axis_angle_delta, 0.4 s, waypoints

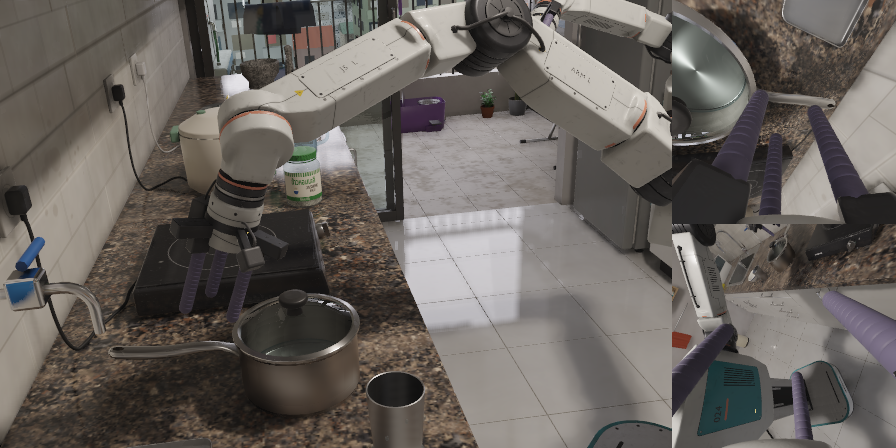R 443 -23 319, -12 89 -44, 99 16 5, 116. L 475 861 157, 27 24 -93, 20 93 30, 55. Camera -175 1346 595, 60 -70 -39, -78 -63 -7

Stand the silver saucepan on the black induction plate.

right position: 0.0 0.0 0.0; rotation: 0.77 -0.64 -0.03 0.1
left position: 1.1 0.6 -3.3; rotation: -0.83 0.56 -0.09 5.6; gripper: 4.6
